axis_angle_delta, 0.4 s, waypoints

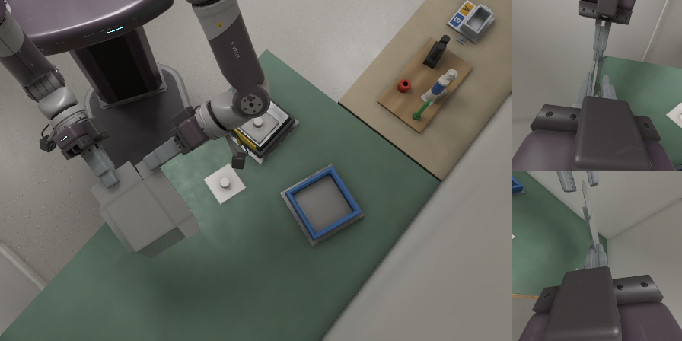R 493 -15 316, 91 28 -30, 39 -41 82, 0. L 497 81 360, 11 -87 -47, -37 41 -84, 20. Base. Camera 818 149 1314, -24 10 -96, 32 95 2

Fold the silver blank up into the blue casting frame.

right position: 0.0 0.0 0.0; gripper: 0.0
left position: 0.0 -1.0 -1.6; rotation: 0.12 -0.87 -0.48 26.1; gripper: 1.5
base: 0.0 0.0 0.0
